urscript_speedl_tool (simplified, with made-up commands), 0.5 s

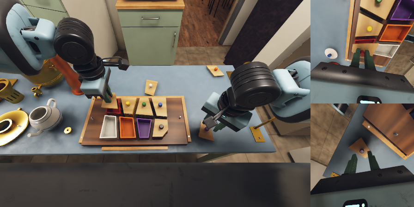R 197 397 157, -1 100 -1, -76 0 65, 32. L -170 357 246, -1 100 1, 1 1 -100, 14. Base. Head 0 58. Camera 1199, 0 85 52, 100 0 0

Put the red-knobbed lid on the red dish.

right: speedl(in_tool([0.004, 0.000, 0.025, 0.00, 0.00, 0.00]), a=5)
right: rq_move(180)
left: speedl(in_tool([-0.002, 0.000, 0.036, 0.00, 0.00, 0.00]), a=5)
left: rq_move(254)
set_base([0.000, 0.000, 0.000])
set_head([0.00, 0.00])
